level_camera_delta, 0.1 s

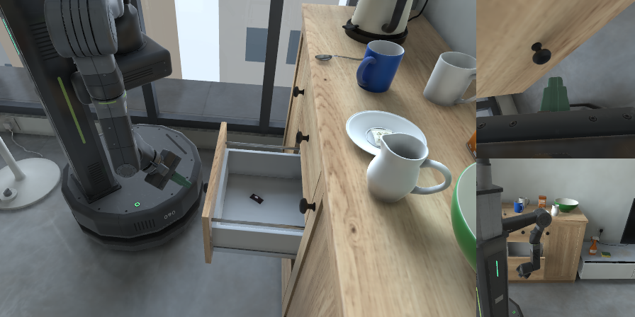R -140 776 686, 64 76 10, -47 49 -74, 0. Camera 1218, 2 69 72, 100 -3 0

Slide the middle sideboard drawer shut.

R525515497496499498500
